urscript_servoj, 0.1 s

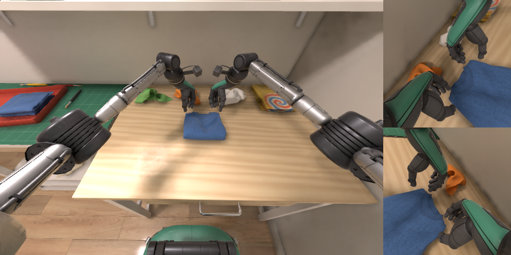R joints 79 27 -59 66 69 -78 6, 634 -117 67, -31 0 -95, 84 48 -27, 38, tips 15 21 124, 21 74 125, 4 74 125, -13 74 122, -28 76 109. L joints 78 11 -54 58 59 -80 11, 633 16 66, -32 0 -95, -83 48 28, 37, tips 15 -21 124, 21 -73 126, 4 -73 125, -13 -73 122, -28 -75 110. Torso joints 192. Base. Head 0 38. Camera 168 0 454, 66 0 -75, 0 -100 0
servoj([1.3736, 0.4630, -1.0238, 1.1558, 1.2121, -1.3645, 0.1039]) # right
rq_move(154) # right
set_thumb([0.015, 0.021, 0.124]) # right
set_index([0.021, 0.074, 0.125]) # right
set_middle([0.004, 0.074, 0.125]) # right
set_ring([-0.013, 0.074, 0.122]) # right
set_little([-0.028, 0.076, 0.109]) # right
servoj([1.3610, 0.1857, -0.9440, 1.0150, 1.0240, -1.4018, 0.1903]) # left
rq_move(157) # left
set_thumb([0.015, -0.021, 0.124]) # left
set_index([0.021, -0.073, 0.126]) # left
set_middle([0.004, -0.073, 0.125]) # left
set_ring([-0.013, -0.073, 0.122]) # left
set_little([-0.028, -0.075, 0.110]) # left
set_torso([0.192])
set_base([0.000, 0.000, 0.0000])
set_head([0.0009, 0.6624])

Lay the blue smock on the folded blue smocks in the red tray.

servoj([1.3257, 0.5599, -1.0277, 1.3739, 1.1006, -1.2731, 0.2422]) # right
rq_move(136) # right
set_thumb([0.015, 0.016, 0.124]) # right
set_index([0.021, 0.078, 0.125]) # right
set_middle([0.004, 0.078, 0.125]) # right
set_ring([-0.013, 0.078, 0.122]) # right
set_little([-0.028, 0.080, 0.109]) # right
servoj([1.3179, 0.2908, -0.9948, 1.2587, 0.9248, -1.3251, 0.3468]) # left
rq_move(137) # left
set_thumb([0.014, -0.016, 0.124]) # left
set_index([0.021, -0.078, 0.126]) # left
set_middle([0.004, -0.078, 0.125]) # left
set_ring([-0.013, -0.078, 0.122]) # left
set_little([-0.028, -0.080, 0.109]) # left
